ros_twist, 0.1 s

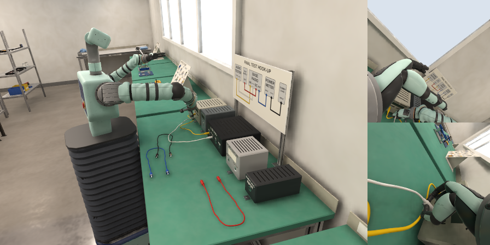R 576 -49 887, 19 -6 -98, 30 95 0, 2, tips 14 28 90, 16 47 92, 5 37 53. L 467 195 1312, -2 -98 18, -100 2 3, 81, tips 13 10 103, 18 -89 104, 3 -89 105. Base. Camera -135 -1375 1553, 40 82 -42, 88 -46 -7

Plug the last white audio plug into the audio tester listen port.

right_twist: {linear: {x: 0.010, y: -0.008, z: 0.002}, angular: {x: 0.00, y: 0.00, z: 0.00}}
right_gripper: {position: 0.000}
right_thumb: {thumb_x: 0.000, thumb_y: 0.000, thumb_z: 0.000}
right_index: {index_x: 0.000, index_y: 0.000, index_z: 0.000}
right_middle: {middle_x: 0.000, middle_y: 0.000, middle_z: 0.000}
left_twist: {linear: {x: 0.000, y: 0.000, z: 0.000}, angular: {x: 0.00, y: 0.00, z: 0.00}}
left_gripper: {position: 0.081}
left_thumb: {thumb_x: 0.000, thumb_y: 0.000, thumb_z: 0.000}
left_index: {index_x: 0.000, index_y: 0.000, index_z: 0.000}
left_middle: {middle_x: 0.000, middle_y: 0.000, middle_z: 0.000}
cmd_vel: {linear: {x: 0.000, y: 0.000}, angular: {z: 0.00}}
